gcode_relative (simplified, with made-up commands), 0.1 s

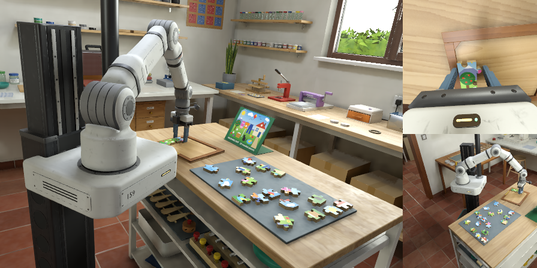R -87 620 26, 0 -1 -100, 96 -28 0, 61. Base. Camera 617 -569 507, -42 85 -31, 88 47 8

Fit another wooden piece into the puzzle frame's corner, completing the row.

G91 G1 X4.2 Y-1.8 Z8.7 A0.0 B0.0 C0.0 S50.8
